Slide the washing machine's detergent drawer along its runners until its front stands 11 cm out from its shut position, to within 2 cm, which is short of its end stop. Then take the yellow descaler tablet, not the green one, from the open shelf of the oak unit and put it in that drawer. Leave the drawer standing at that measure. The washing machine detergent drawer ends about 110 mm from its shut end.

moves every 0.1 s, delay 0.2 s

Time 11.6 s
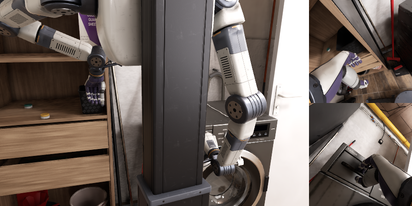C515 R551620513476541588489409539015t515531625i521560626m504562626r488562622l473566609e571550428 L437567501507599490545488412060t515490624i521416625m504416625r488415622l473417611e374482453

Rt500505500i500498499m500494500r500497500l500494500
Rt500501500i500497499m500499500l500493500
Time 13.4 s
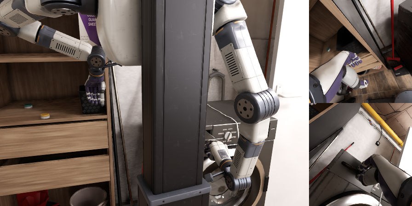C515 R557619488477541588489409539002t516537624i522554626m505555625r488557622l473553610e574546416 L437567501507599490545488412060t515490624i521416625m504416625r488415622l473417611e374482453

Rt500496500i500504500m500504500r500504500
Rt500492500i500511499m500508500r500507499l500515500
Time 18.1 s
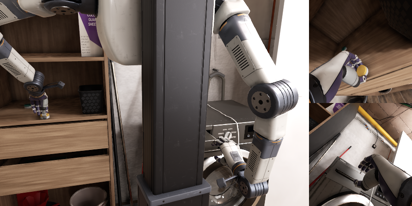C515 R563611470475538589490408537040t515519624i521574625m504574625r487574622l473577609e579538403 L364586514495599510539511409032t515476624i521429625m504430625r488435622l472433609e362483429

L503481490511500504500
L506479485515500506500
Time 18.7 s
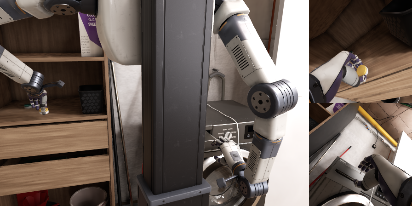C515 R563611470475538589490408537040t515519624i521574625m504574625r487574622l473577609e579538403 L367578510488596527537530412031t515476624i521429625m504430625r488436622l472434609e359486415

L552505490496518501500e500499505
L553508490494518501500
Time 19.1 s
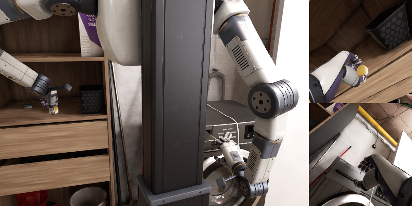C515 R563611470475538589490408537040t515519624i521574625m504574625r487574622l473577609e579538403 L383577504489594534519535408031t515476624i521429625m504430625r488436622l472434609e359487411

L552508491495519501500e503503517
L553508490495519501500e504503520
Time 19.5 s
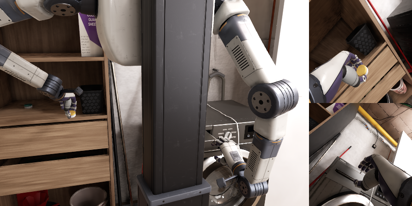C515 R563611470475538589490408537040t515519624i521574625m504574625r487574622l473577609e579538403 L405580500495596529494528404031t515476624i521429625m504430625r488436622l472434609e360489416

L550508492496518500500e509505528
L547507493497517500500e510506528
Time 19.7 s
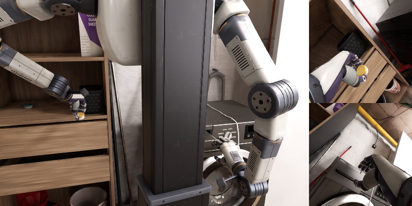C515 R563611470475538589490408537040t515519624i521574625m504574625r487574622l473577609e579538403 L415581498498596526481525405031t515476624i521429625m504430625r488436622l472434609e361490421

L539506494498514500500e509505524
L528505495498510500500
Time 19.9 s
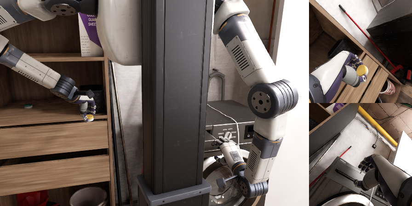C515 R563611470475538589490408537040t515519624i521574625m504574625r487574622l473577609e579538403 L426583497501597524469523408031t515476624i521429625m504430625r488436622l472434609e363491427

L516502497499506500500
L507501499
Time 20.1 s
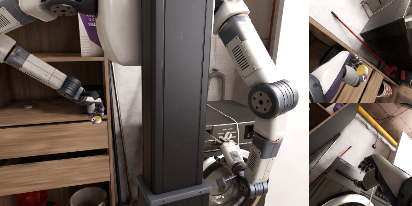C515 R562611470475538589490408537040t515519624i521574625m504574625r487574622l473577609e579538403 L434585495503597522460521411031t515476624i521429625m504430625r488436622l472434609e365492432

hold
Lt502468488i500521494
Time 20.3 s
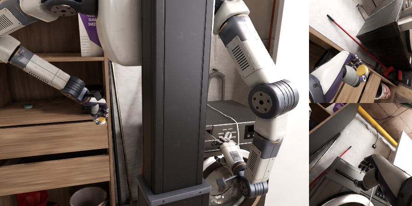C515 R563611470475538589490408537040t515519624i521574625m504574625r487574622l473577609e579538403 L438585495504598521455520413031t515476624i521429625m504430625r488436622l472434609e366492434

hold
B500499499
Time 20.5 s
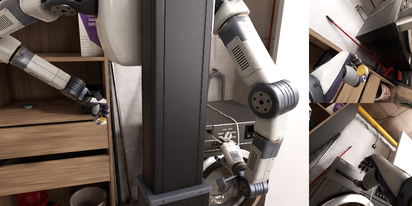C515 R563611470475538589490408537040t515519624i521574625m504574625r487574622l473577609e579538403 L438585495504598521455521413031t515476624i521429625m504430625r488436622l472434609e366493434

B499493493
B498481481
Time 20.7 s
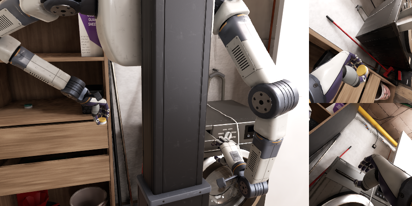C515 R563611470475538589490408537040t515519624i521574625m504574625r487574622l473577609e579538403 L438585495504598521455521413031t515476624i522429625m504429625r488436622l472434609e366493434

L502499500 B497466466
B496454454
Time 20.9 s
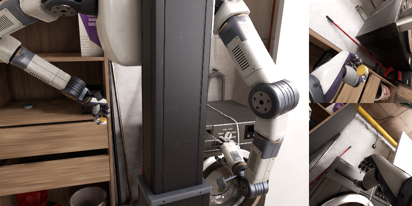C515 R563611470476538589490408537040t515519624i521574625m504574625r487574622l473577609e580538403 L439585495504598521454521413031t514475624i522429625m504429625r488436622l472434609e367493435

B497444445
B499438439
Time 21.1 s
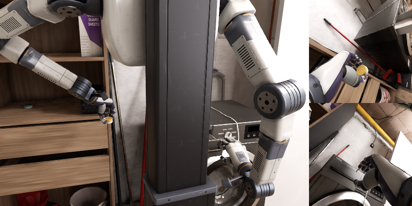C515 R571610468480538590491408537040t515519624i521574625m504574625r487574622l473577609e586538401 L448585499506598521451521416031t514475624i522429625m504429625r488436622l472434609e374493443

B502436436
B505438438
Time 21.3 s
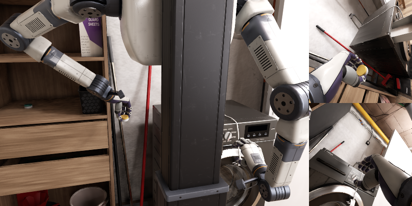C515 R588611466487538591495408538040t515519624i521574625m504574625r487574622l473577609e596538397 L468585506507598520444521420031t514475624i522429625m504429625r488436622l472434609e388493456

B506444443
B507453452
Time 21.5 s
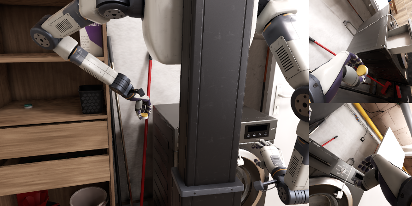C515 R606611463495538592498408538040t515519624i521574625m504574625r487574622l473577609e607538394 L491585514509598520437521425031t514475624i522429625m504429625r488436622l472434609e406493472

Lt505468489m500513496 B508465463
B506477476
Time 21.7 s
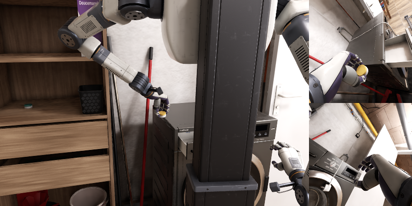C515 R622611460503538592502408538040t515519624i521574625m504574625r487574622l473577609e617538390 L512585521510598519430520431031t514475624i522429625m504429625r488436622l472434609e424493486

R496498500500500499500 B502490489
hold
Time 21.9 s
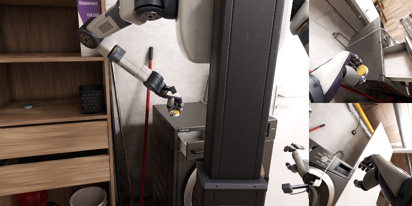C515 R633611457508538592504408538040t515519624i521574625m504574625r487574622l473577609e624538388 L526585525511598518426520435031t514475624i522429625m504429625r488436622l472434609e436493495

hold
hold
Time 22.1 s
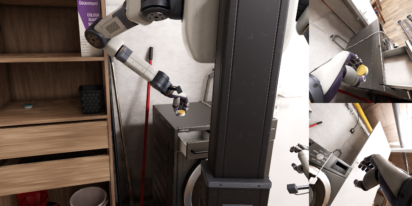C515 R637611457510538592505408538040t515519624i521574625m504574625r487574622l473577609e626538388 L531585526511598518425520437031t515476624i522429625m503430625r488436622l472434609e440492498

hold
hold
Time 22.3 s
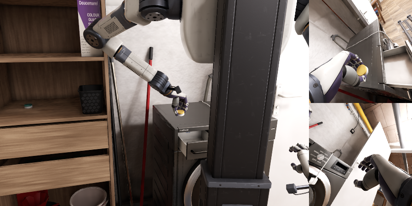C515 R635611456510538592504408538040t515519624i521574625m504574625r487574622l473577609e625538387 L529585526512598518425521437031t515476624i522429625m503430625r488436622l472434609e440492498

hold
R500500500
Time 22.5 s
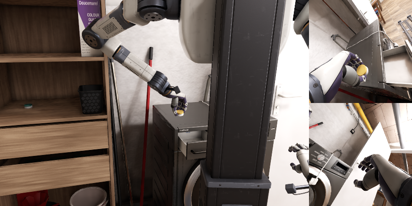C515 R635611456511538592504408538040t515519624i521574625m504574625r487574622l473577609e625538387 L529585526512598518425521437031t515476624i523429625m503430625r488436622l472434609e439493497

hold
hold
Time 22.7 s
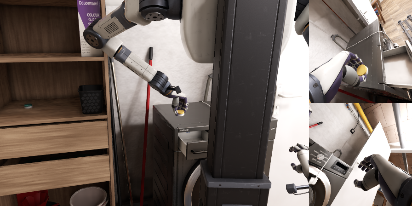C515 R636611456511538592504408538040t515519624i521574625m504574625r487574622l473577609e625538387 L530585526512598518425520437031t515476624i523429625m503430625r488436622l472434609e440493497

hold
L509502492499504501500
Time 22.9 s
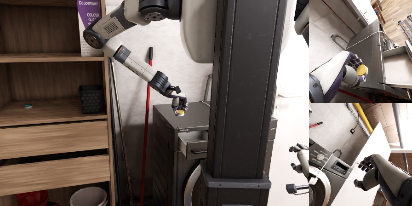C515 R635611456511538592504408538040t515519624i521574625m504574625r487574622l473577609e625538388 L529585526512598518425521437031t515476624i523429625m503430625r488436622l472434609e440493497

L519505483498509501500e508508505
L529507474497515502500
